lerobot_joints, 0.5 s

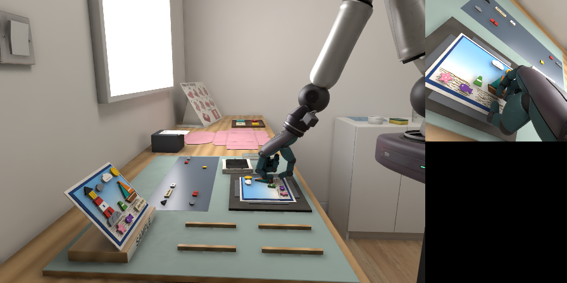R joints 33 25 12 133 14 -8 -20, 409 -118 845, -11 4 -99, 95 -30 -12, 4, tips 18 33 106, 18 61 107, 7 43 74, -10 40 66, -21 39 60. Torso joints 655. Base. Camera 703 597 1123, -16 -96 -22, -99 17 -2
{"j1.pos": 33.5, "j2.pos": 25.4, "j3.pos": 12.1, "j4.pos": 132.8, "j5.pos": 13.5, "j6.pos": -7.8, "j7.pos": -19.9, "grip.pos": 4, "thumb_x.pos": 17.8, "thumb_y.pos": 32.9, "thumb_z.pos": 106.1, "index_x.pos": 18.2, "index_y.pos": 60.6, "index_z.pos": 106.7, "middle_x.pos": 6.5, "middle_y.pos": 43.4, "middle_z.pos": 73.7, "ring_x.pos": -10.1, "ring_y.pos": 40.4, "ring_z.pos": 66.0, "little_x.pos": -21.1, "little_y.pos": 38.9, "little_z.pos": 59.9, "t1.pos": 655.4, "forward.pos": 0.0, "left.pos": 0.0, "turn_left.pos": 0.0}

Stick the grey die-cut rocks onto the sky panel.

{"j1.pos": 44.3, "j2.pos": 27.0, "j3.pos": 15.9, "j4.pos": 121.7, "j5.pos": 8.7, "j6.pos": 1.4, "j7.pos": -22.9, "grip.pos": 6, "thumb_x.pos": 17.8, "thumb_y.pos": 32.2, "thumb_z.pos": 106.6, "index_x.pos": 17.6, "index_y.pos": 62.2, "index_z.pos": 108.1, "middle_x.pos": 6.5, "middle_y.pos": 43.5, "middle_z.pos": 73.1, "ring_x.pos": -10.1, "ring_y.pos": 40.5, "ring_z.pos": 66.0, "little_x.pos": -20.7, "little_y.pos": 38.8, "little_z.pos": 60.0, "t1.pos": 655.3, "forward.pos": -0.2, "left.pos": -0.2, "turn_left.pos": 0.0}
